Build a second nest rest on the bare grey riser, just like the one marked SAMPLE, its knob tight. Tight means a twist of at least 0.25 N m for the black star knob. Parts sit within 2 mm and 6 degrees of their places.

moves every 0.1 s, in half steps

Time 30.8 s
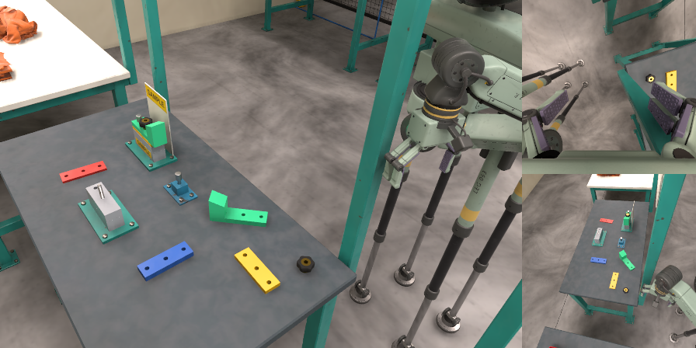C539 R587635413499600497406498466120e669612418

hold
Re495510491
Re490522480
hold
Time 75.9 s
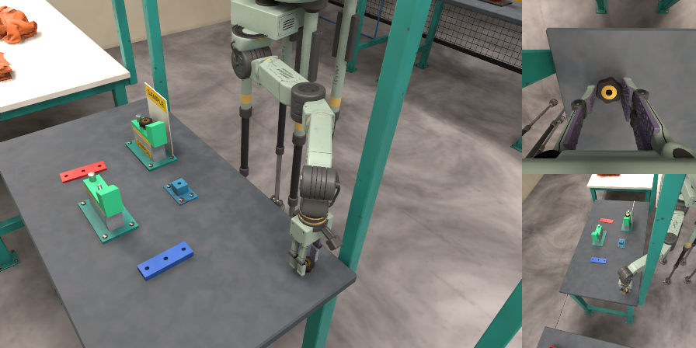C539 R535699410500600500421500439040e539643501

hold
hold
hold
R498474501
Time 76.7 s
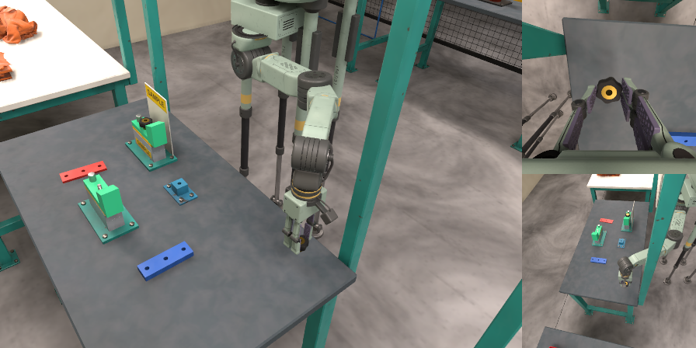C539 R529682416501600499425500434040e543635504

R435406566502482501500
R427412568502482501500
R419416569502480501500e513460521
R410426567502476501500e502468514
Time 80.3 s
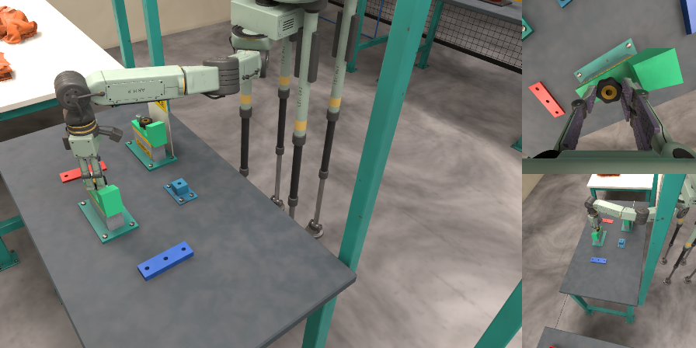C539 R403673453500600500514500401040e480623498

hold
R501500498
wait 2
R501500498500550500500
R502500499500600500500
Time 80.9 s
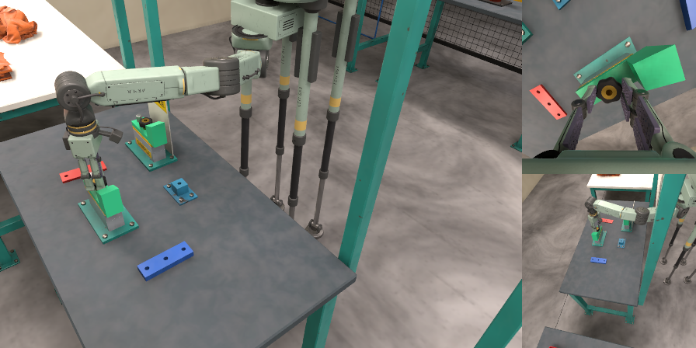C539 R403673453500600500500500400040e481623498

R502500499498618501500
R501500498498618501500
R501500498500618500500
R501500498498620501500
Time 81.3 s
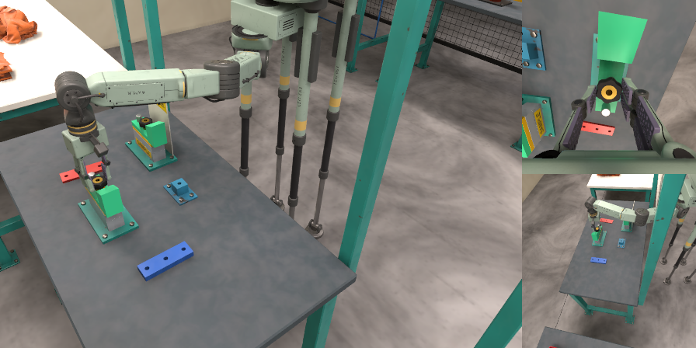C539 R403673453500600500422500437040e481625497

R501500498498620501500
R501500498498618501500
R499500498498618501500
R499500498498620501500
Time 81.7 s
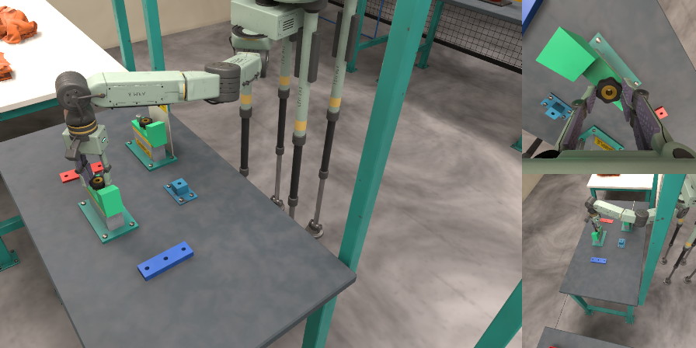C539 R403673453500600500402500521040e481627497

R499500498500622500500
R499500498500618500500
R499500498498618501500
R499500498500620500500
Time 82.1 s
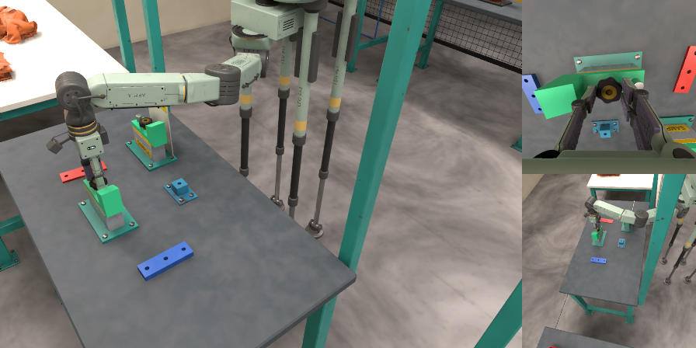C539 R403674453500600500455500590040e481628496

R499500498500620500500
R499500498499618502500
R499500498501620502500
R499500498500618500500
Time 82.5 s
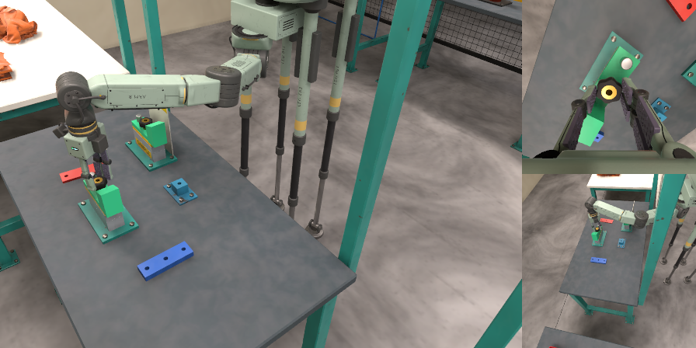C539 R403674453499600501543500590040e481629496

R500500500498618501500
R500500500498618501500
R500500500498618501500
R500500500498618501500
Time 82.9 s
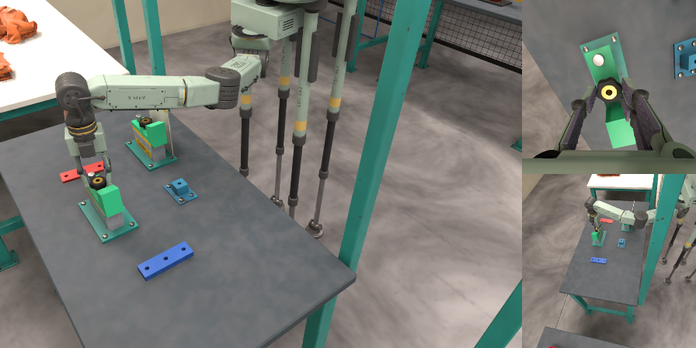C539 R403674453500600500597500522040e480630496

R500500500498618501500
R500500500500610500500
R500500500500566500500
R500500500500524500500
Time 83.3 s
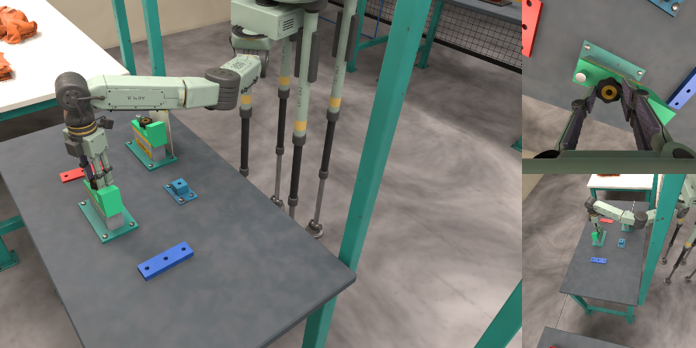C539 R403674453500600500588500452040e480631496

hold
hold
R502500499500478500510
R502498499500452500508
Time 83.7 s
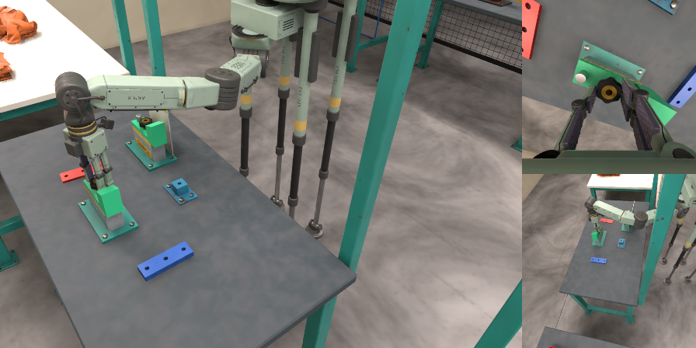C539 R403674453500600500589500455041e480631496

R500498500500420500500
R498498501500396500500
R498500501500382500500
R500500500500382500500
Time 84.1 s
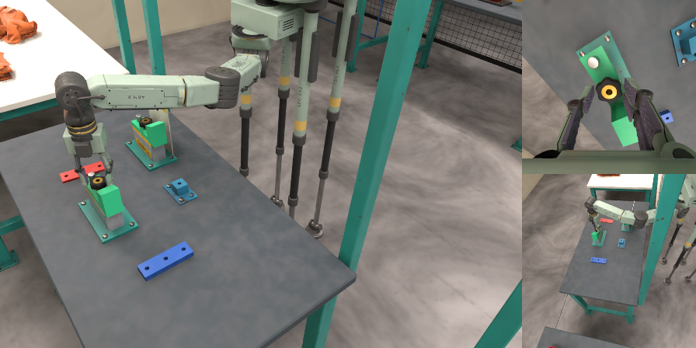C539 R403673453500600500596500526048e480630496

R500500500500382500500
R500500500500384500500
R500500500501382502500
R500500500501382502500
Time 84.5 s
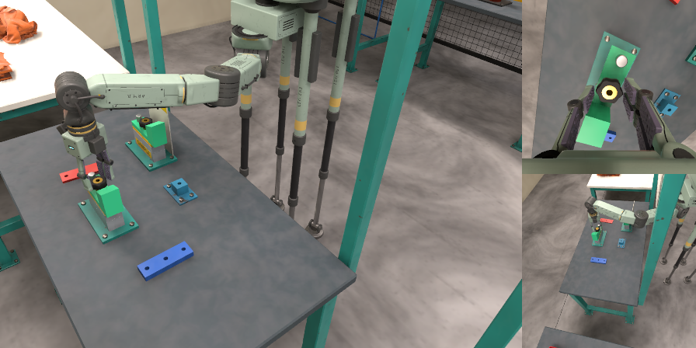C539 R403673453500600500541500591048e481629496

R502500499500380500500e499502498
R500500500500384500500
R500500500500382500500
R500500500500382500500
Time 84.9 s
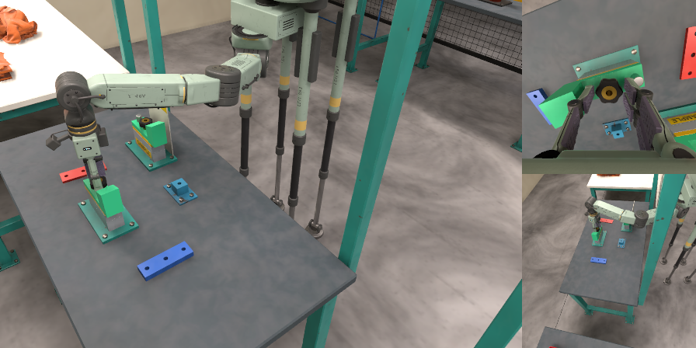C539 R403673453500600500454500589048e481628496

R500500500500380500500
R500500500502384499500
R500498500500382500500
R500498500500382500500
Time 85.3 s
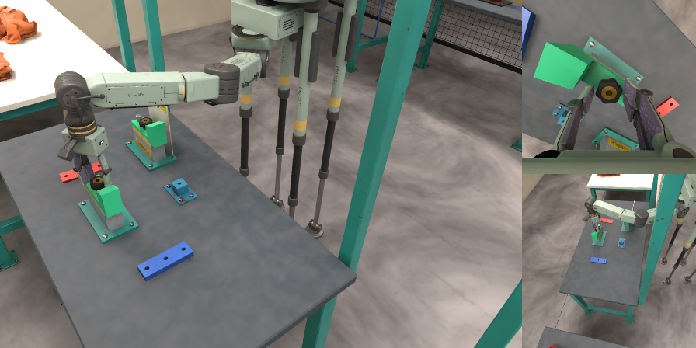C539 R403673453500600500402500519048e480627496

R501500502501382502500
R500502500501382502500
R502500499500382500500
R500500500502380499500
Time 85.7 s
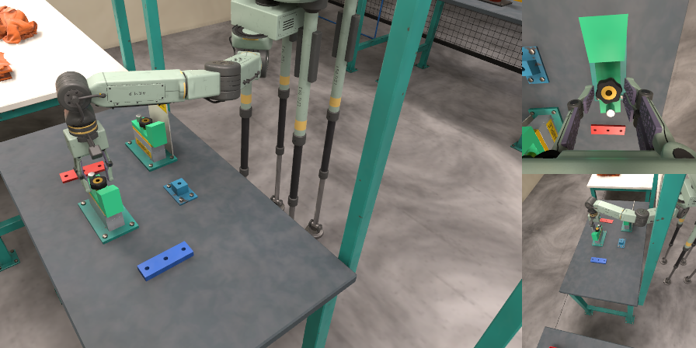C539 R403673453500600500424499435048e481625497

R500500500502384499500
R500500500500386500480
R500500500500408500500
R500498500500438500500
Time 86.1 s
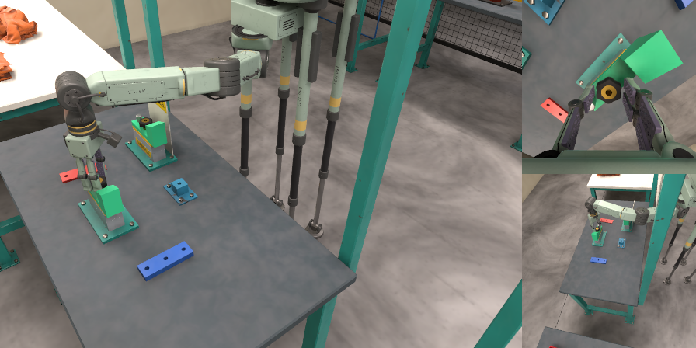C539 R403673453500600500493500400044e481623497

R500500500500466500500
hold
hold
hold
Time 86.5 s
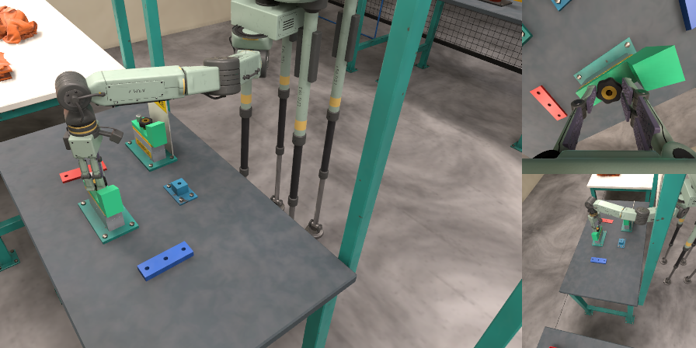C539 R403673453500600500509500400041e481623498

hold
R498500499500550500500
R498500499501600502500
R498500499501616502500
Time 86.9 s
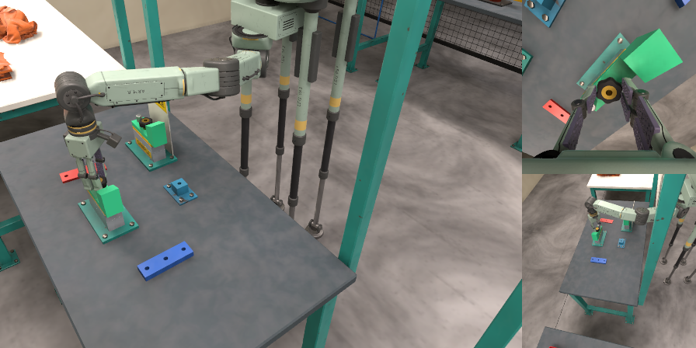C539 R403673453500600500474500403040e481624497

R498500499498622501500
R498500499498622501500
R498500499501622502500
R498500499501620502500
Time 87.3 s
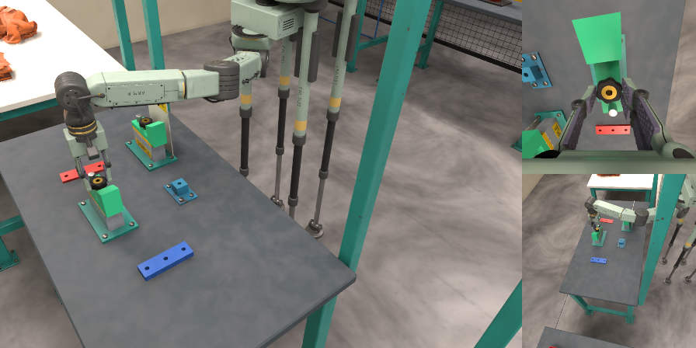C539 R403674453500600501408500460040e480625497

R498500499499622502500
R498500501499620502500
R498500501499622502500
R498500501501620502500
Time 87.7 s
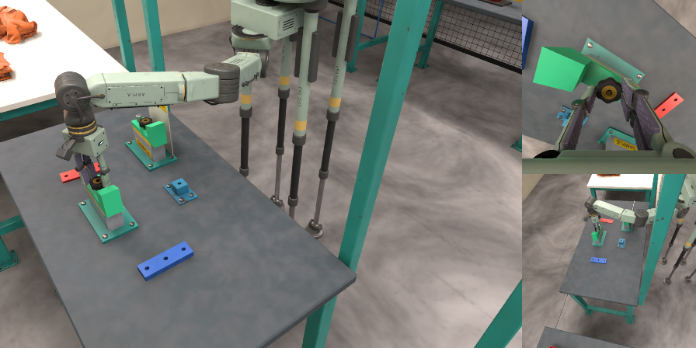C539 R403674453500600500412500547040e481627496

R500500500500620500500
R500500500500618500500
R500500500500616500500
R500500500500616500500
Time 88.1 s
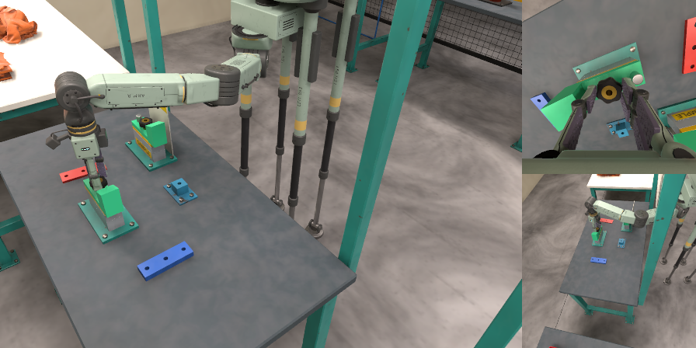C539 R403674453500600500482500598040e480628496

R500500500500618500500
R500500500500618500500
R500500500500620500500
R500500500500618500500
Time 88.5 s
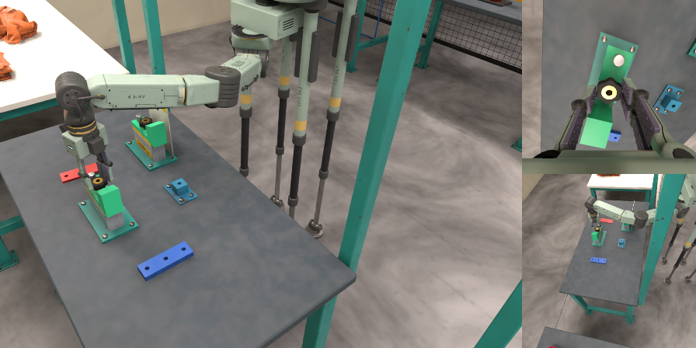C539 R403674453500600500566500575040e480629496

R499500498500618500500
R499500498500620500500
R499500498498620501500
R499500498498620501500
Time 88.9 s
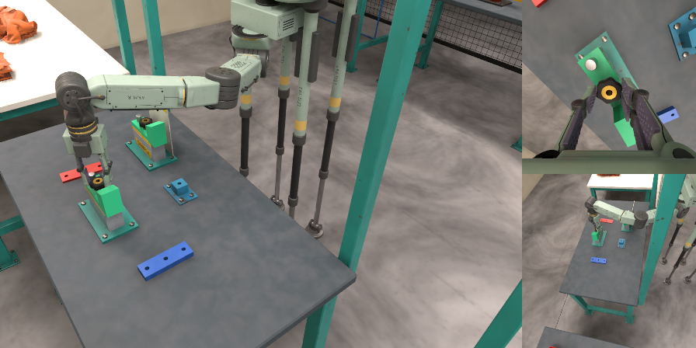C539 R403674453500600500600500496040e480630496

R499500498500612500500
R499500498500570500500
R499500498498526501500
hold
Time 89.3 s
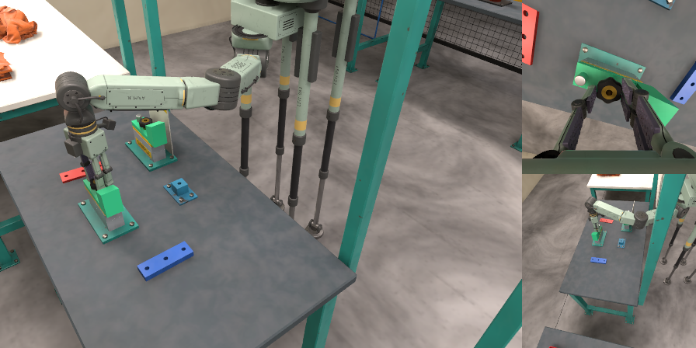C539 R403674453500600500584500445040e480631496

hold
R499498498500476500510
R499498498500450500508
R499498498500420500500
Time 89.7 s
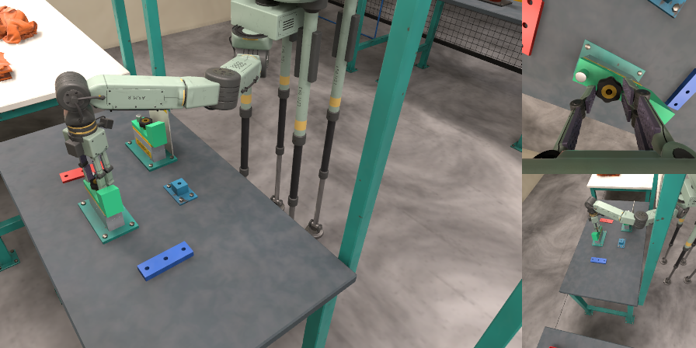C539 R403674453500600500592500460046e480631496

R500498500500394500500
R500498500500382500500
R500500500500382500500
R500500500500382500500
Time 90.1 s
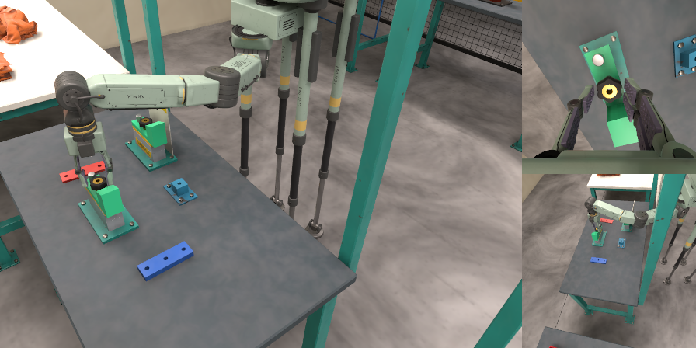C539 R403673453500600500591500542048e480629496

R500500500500380500500e500500500
R500500500500380500500
R500500500500380500500
R500500500500384500500
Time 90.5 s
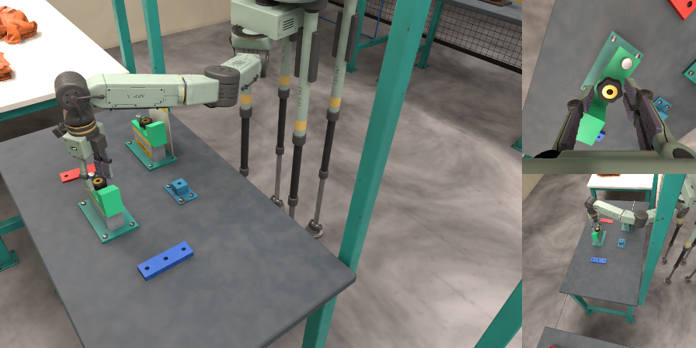C539 R403673453500600500524500597048e480629496

R500500500501382502500
R500500500500382500500
R500500500500380500500
R498500501500382500500
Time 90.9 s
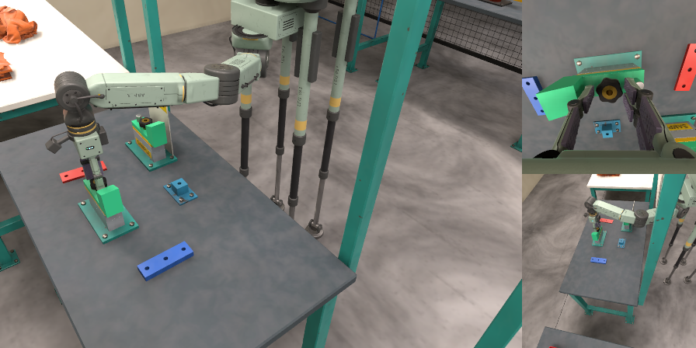C539 R403673453500600500439500579048e480628496

R500500500500380500500
R500500500500382500500
R500500500500384500500
R500500500500380500500
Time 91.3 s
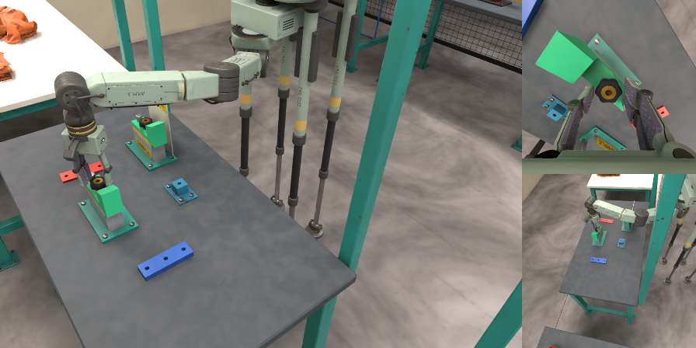C539 R403673453500600500400500502048e480626497

R500500500501382502500
R501500502501382502500
R500498500502382499500e501500502
R500500500502382499500
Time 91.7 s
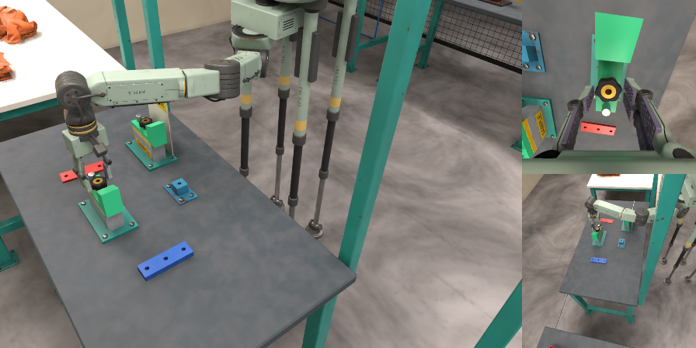C539 R403673453499600500436500423048e481625497

R500502500500386500480
R500500500500412500500
R500498500500438500500
R499500498500468500500
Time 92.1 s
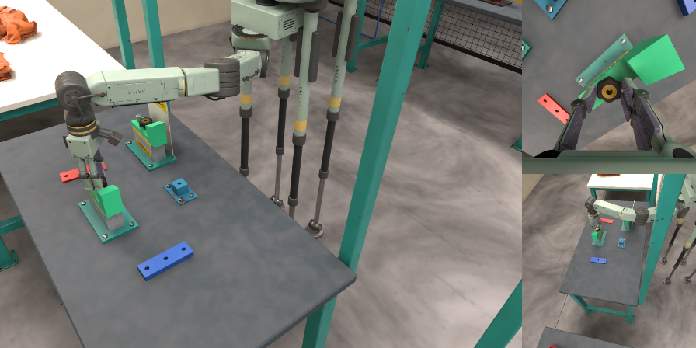C539 R403673453500600500499500400041e481623497

R499500498500488500500
hold
hold
R499500498500550500500
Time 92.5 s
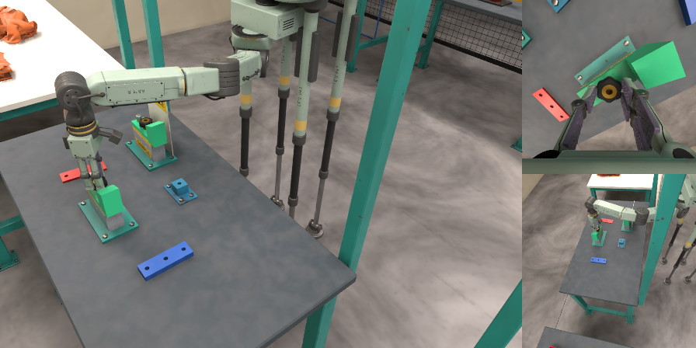C539 R403673453500600500504500400040e481623497

R499500498498600501500
R499500498498620501500
R499500496500620500500
R499500496499620502500
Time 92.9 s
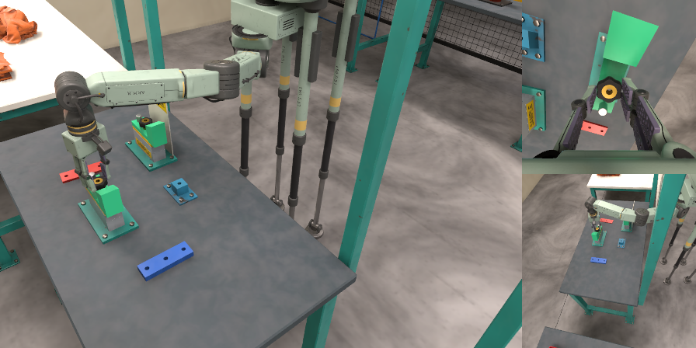C539 R403673453500600500431500427040e480625497

R499500496499622502500
R499500496498620501500
R499500496498620501500
R497500497499622502500
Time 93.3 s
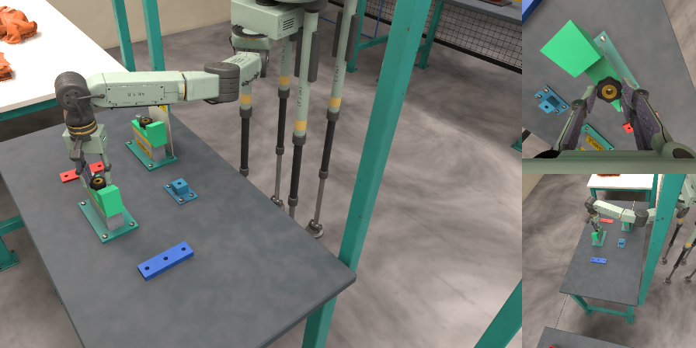C539 R403673453500600501400500508040e480627497

R497500497499622502500
R497500497499618502500
R497500497499622502500
R498500499499620502500
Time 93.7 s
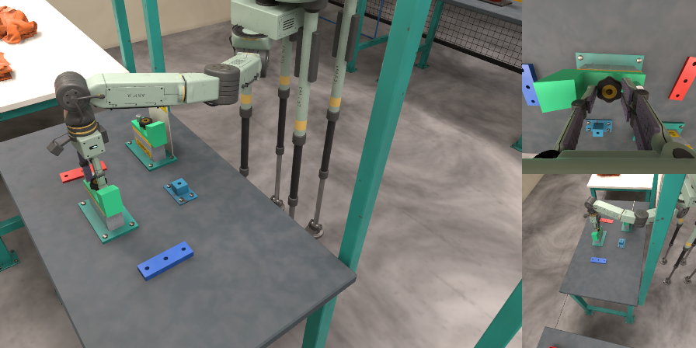C539 R403674453501600500445500583040e480628496

R498500499501620502500
R498500499500620500500
R498500499500622500500
R498500499501622502500
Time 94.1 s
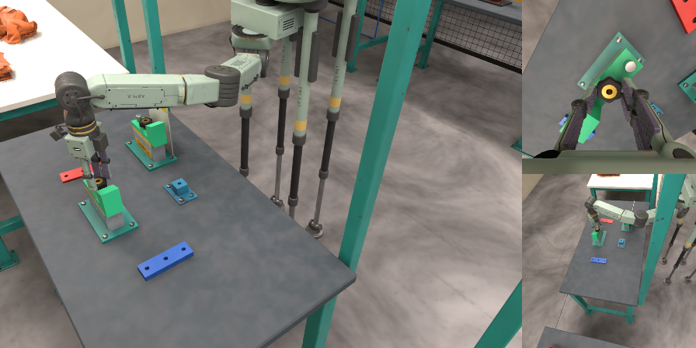C539 R403674453500600500530500595040e480629496

R498500499501622502500
R498500499500620500500
R498500501498622501500
R500500500498620501500
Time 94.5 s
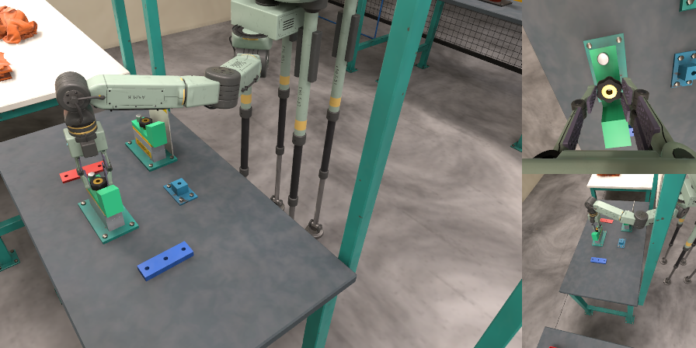C539 R403674453500600500593500536040e480630496

R499500498500622500500
R499500498500618500500
R500500500498610501500
R499500498498570501500
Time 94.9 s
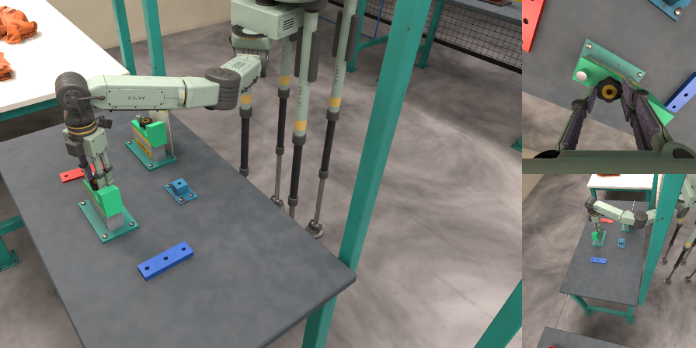C539 R403674453500600500587500450040e480631496

hold
hold
R499500498500500500500
hold
hold
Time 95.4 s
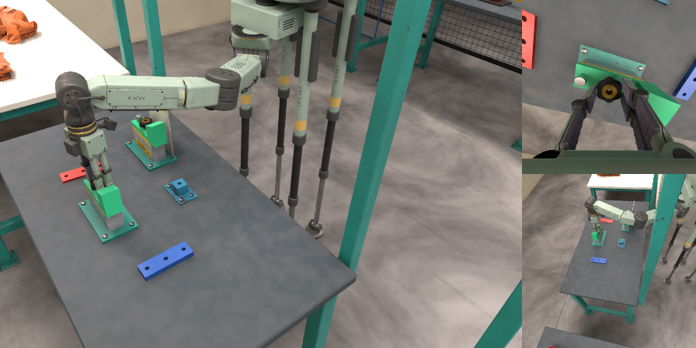C539 R403674453500600500581500441040e480631496

R499498498500476500510
R499498498500450500508
R500498500500418500500
R500498500500394500500
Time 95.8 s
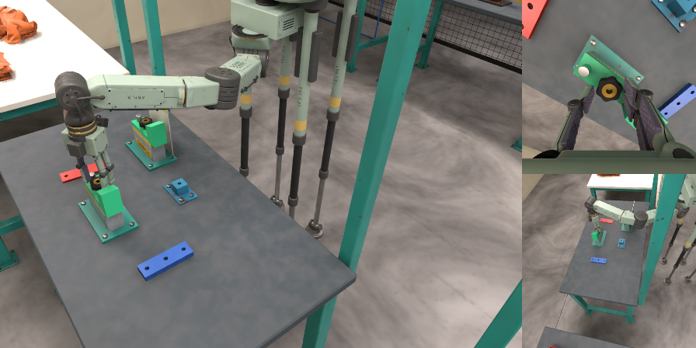C539 R403673453500600500599500483048e480630496

R500498500500382500500
R500500500500382500500
R500500500500382500500
R500500500500380500500
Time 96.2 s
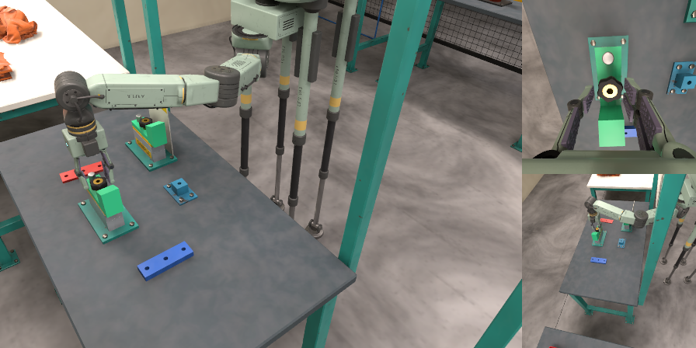C539 R403673453500600500575500567048e480629496

R500500500500380500500e500504500
R501500502500382500500
R501500502500382500500
R500500500500382500500
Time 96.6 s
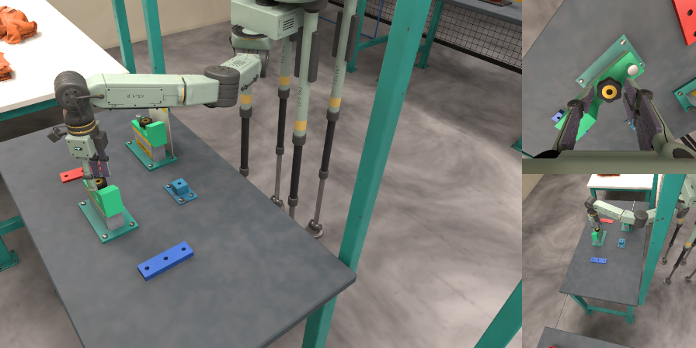C539 R403673453500600500495500600048e480629496

R500500500501380502500
R500500500501382502500
R502500499500384500500
R500500500500382500500
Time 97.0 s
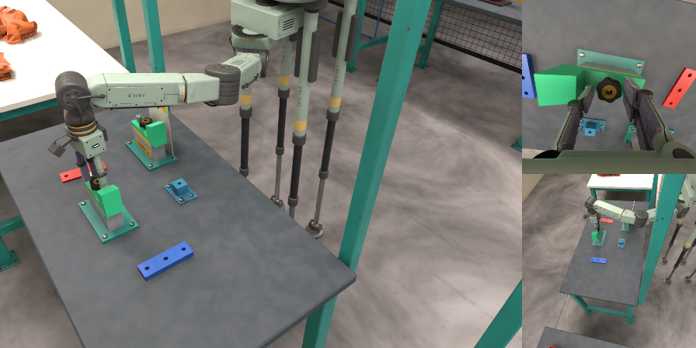C539 R403673453500600500419500558048e481628496

R500500500500380500500
R500500500502384499500
R499500498502382499500
R500500500500382500500
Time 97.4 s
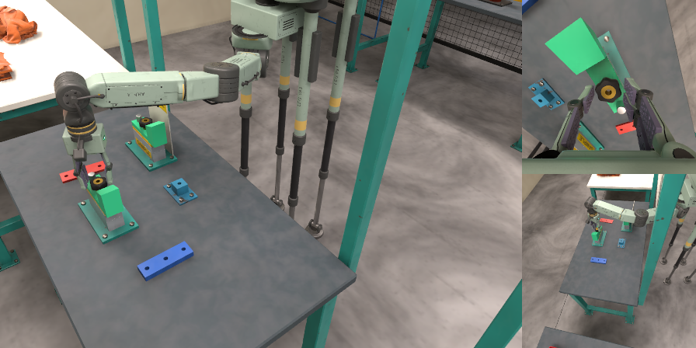C539 R403673453500600500404500473048e480626497

R500500500500380500500
R500498500500382500500
R500500500500380500500
R500500500500384500480
